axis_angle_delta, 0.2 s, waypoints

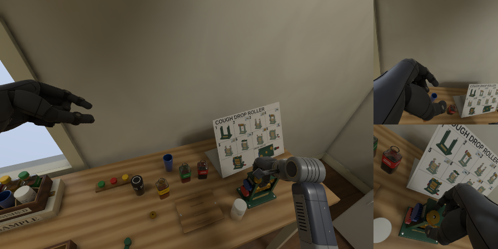R 512 -259 174, 0 0 -100, 99 16 0, 20, tips 15 22 124, 15 72 125, 6 44 74, -10 40 66, -22 38 60. L 378 204 572, 41 -71 -57, -87 -50 0, 19, tips 15 -23 124, 15 -70 126, 6 -44 74, -10 -40 66, -21 -39 59. Base. Camera 119 4 753, 78 3 -63, 4 -100 0

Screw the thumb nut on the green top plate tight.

right position: 0.2 -0.2 0.2; rotation: 0.64 -0.36 -0.68 0.4; gripper: 2.0; thumb: 0.0 -0.1 0.0; index: 0.0 0.0 0.0; middle: 0.0 0.0 0.0; ring: 0.0 0.0 0.0; little: 0.0 0.0 0.0
left position: 0.0 0.1 0.0; gripper: 1.9; thumb: 0.0 0.0 0.1; index: 0.0 0.0 0.0; middle: 0.0 0.0 0.0; ring: 0.0 0.0 -0.1; little: 0.0 0.0 0.0
base: 0.0 0.0 0.0
